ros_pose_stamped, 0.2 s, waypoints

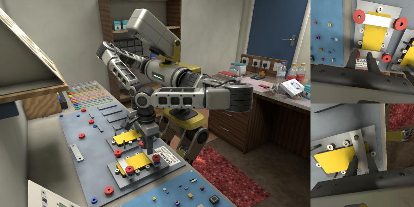R 276 82 906, 0 0 -100, -100 3 0, 25. L 360 301 965, 1 0 -100, -11 -99 0, 27. Base. Camera 648 832 1425, -48 -77 -42, -84 54 -3
right_pose: {position: {x: 0.2758, y: 0.0820, z: 0.9058}, orientation: {x: 0.697, y: -0.717, z: -0.001, w: 0.000}}
right_gripper: {position: 0.0253}
left_pose: {position: {x: 0.3605, y: 0.3013, z: 0.9650}, orientation: {x: -0.998, y: 0.056, z: -0.005, w: 0.002}}
left_gripper: {position: 0.0272}
base: {forward: 0.0000, left: 0.0000, turn_left: 0.000}

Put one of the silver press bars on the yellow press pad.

right_pose: {position: {x: 0.2759, y: 0.0821, z: 0.9058}, orientation: {x: 0.697, y: -0.717, z: 0.000, w: 0.000}}
right_gripper: {position: 0.0373}
base: {forward: -0.0001, left: 0.0000, turn_left: 0.000}
